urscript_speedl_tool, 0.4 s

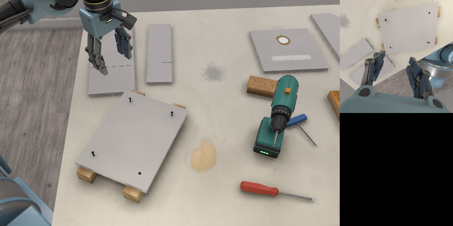R -152 583 672, 5 100 3, -70 5 -71, 70. Camera 848, 0 77 64, 100 0 0

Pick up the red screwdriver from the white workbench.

speedl(in_tool([0.213, -0.023, 0.076, 0.08, 0.11, -0.23]), a=5)
rq_move(129)
